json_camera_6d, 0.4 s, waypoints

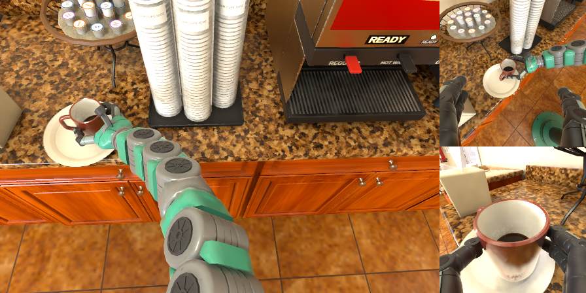R -338 -70 756, -74 -34 58, 62 -67 41, 70, tips 0 -43 145, 12 44 146, -12 43 147. L -449 -80 433, 46 -6 89, 70 64 -31, 126, tips 0 75 145, 12 -74 147, -12 -74 147. Camera 731, 4 -49 -87
{"right": {"position": [-0.338, -0.070, 0.756], "rotation": [-0.247, -0.661, -0.709, 0.622, -0.669, 0.407], "gripper": 0.070, "thumb": [0.000, -0.043, 0.145], "index": [0.012, 0.044, 0.146], "middle": [-0.012, 0.043, 0.147]}, "left": {"position": [-0.449, -0.080, 0.433], "rotation": [0.553, -0.762, -0.338, 0.697, 0.645, -0.314], "gripper": 0.126, "thumb": [0.000, 0.075, 0.145], "index": [0.012, -0.074, 0.147], "middle": [-0.012, -0.074, 0.147]}}

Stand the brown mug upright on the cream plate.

{"right": {"position": [-0.385, -0.078, 0.761], "rotation": [-0.241, -0.651, -0.719, 0.597, -0.684, 0.419], "gripper": 0.055, "thumb": [0.000, -0.015, 0.139], "index": [0.012, 0.019, 0.142], "middle": [-0.012, 0.018, 0.142]}, "left": {"position": [-0.449, -0.080, 0.432], "rotation": [0.552, -0.762, -0.339, 0.696, 0.645, -0.315], "gripper": 0.126, "thumb": [0.000, 0.075, 0.145], "index": [0.012, -0.074, 0.147], "middle": [-0.012, -0.074, 0.147]}}
